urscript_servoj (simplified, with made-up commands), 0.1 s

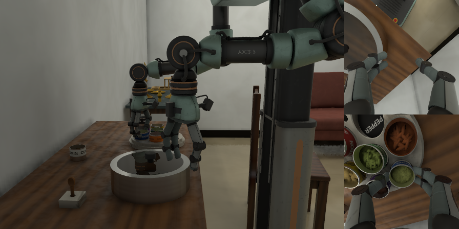R joints -9 1 92 1 -84 -60, 356 -240 57, -1 0 -100, 51 86 0, 45, tips 0 -32 145, 12 30 146, -12 31 146. L joints -33 11 123 9 -89 -54, 237 268 133, 0 -1 -100, -50 86 -1, 61, tips 0 40 145, 12 -39 146, -12 -38 146. Torso joints 931. Base. Camera 295 913 373, -5 -98 -21, -100 5 -1
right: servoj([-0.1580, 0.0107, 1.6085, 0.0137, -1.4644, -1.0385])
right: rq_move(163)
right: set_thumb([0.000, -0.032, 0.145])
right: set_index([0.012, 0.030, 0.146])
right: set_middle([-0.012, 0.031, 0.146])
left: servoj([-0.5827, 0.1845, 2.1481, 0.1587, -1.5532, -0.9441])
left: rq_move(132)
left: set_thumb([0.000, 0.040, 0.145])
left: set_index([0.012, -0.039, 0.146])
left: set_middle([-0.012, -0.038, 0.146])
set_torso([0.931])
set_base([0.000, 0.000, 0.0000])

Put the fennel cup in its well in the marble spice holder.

right: servoj([-0.1589, 0.0095, 1.6082, 0.0127, -1.4629, -1.0370])
right: rq_move(178)
right: set_thumb([0.000, -0.030, 0.145])
right: set_index([0.012, 0.029, 0.146])
right: set_middle([-0.012, 0.030, 0.146])
left: rq_move(130)
left: set_middle([-0.012, -0.039, 0.146])
